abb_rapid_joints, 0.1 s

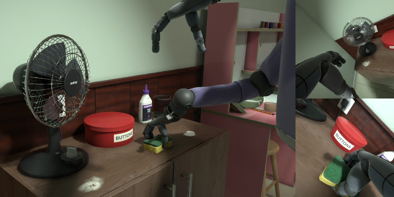R joints 14 30 -20 84 -1 -68 66, 482 -410 818, 0 0 -100, 71 -70 0, 43, tips 16 7 105, 26 66 107, 7 66 107. L joints 95 0 -83 91 -124 96 -93, 470 -80 1184, 0 0 -100, -100 0 0, 83, tips 17 11 104, 26 -92 107, 7 -92 107. Torso joints 453. Camera 573 556 1225, -6 -97 -24, -100 5 2
T_ROB_R: MoveAbsJ [13.8,30.3,-19.6,83.6,-1.0,-67.7,65.8], vmax, fine, tool0;
T_ROB_R: g_MoveTo 43.4;
T_ROB_R: Set_thumb [16.3,6.7,105.3];
T_ROB_R: Set_index [26.3,65.7,106.7];
T_ROB_R: Set_middle [7.2,65.7,106.7];
T_ROB_L: MoveAbsJ [95.4,-0.2,-83.2,90.7,-124.1,96.2,-93.1], vmax, fine, tool0;
T_ROB_L: g_MoveTo 82.6;
T_ROB_L: Set_thumb [16.7,10.8,104.2];
T_ROB_L: Set_index [26.3,-91.8,106.6];
T_ROB_L: Set_middle [7.2,-91.8,106.6];
Set_torso [452.9];

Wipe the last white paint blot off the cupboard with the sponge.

T_ROB_R: MoveAbsJ [17.1,26.8,-21.4,80.8,-3.3,-68.9,66.2], vmax, fine, tool0;
T_ROB_R: g_MoveTo 28.5;
T_ROB_R: Set_thumb [16.6,11.7,105.4];
T_ROB_R: Set_index [26.3,63.5,106.6];
T_ROB_R: Set_middle [7.2,63.4,106.4];
